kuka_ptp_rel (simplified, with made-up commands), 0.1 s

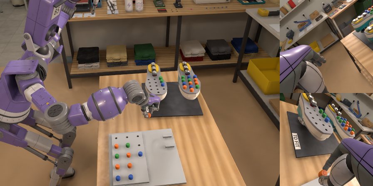R joints 123 61 -74 77 104 -69 -29, 613 -324 123, 3 2 -100, 74 67 3, 5, tips 15 31 124, 16 58 126, 6 44 64, -10 42 57. L joints 159 70 -67 105 95 -110 35, 421 330 358, 0 0 -100, -100 0 0, 96, tips 15 12 123, 21 -106 124, 4 -106 125, -13 -107 122. Torso joints 298. Base. Camera 494 -1205 911, 7 79 -60, 100 -10 -1

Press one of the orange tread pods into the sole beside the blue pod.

R: PTP_REL {A1 2.13, A2 -3.22, A3 -1.03, A4 -2.10, A5 -0.43, A6 -0.51, A7 1.55}
R: GRIP(0.0)
R: SET_middle({middle_x 0.1, middle_y 1.1, middle_z -0.5})
R: SET_ring({ring_x 0.0, ring_y 1.1, ring_z -1.1})
L: PTP_REL {A1 -0.09, A2 0.09, A3 -0.02, A4 0.15, A5 0.01, A6 0.08, A7 0.06}
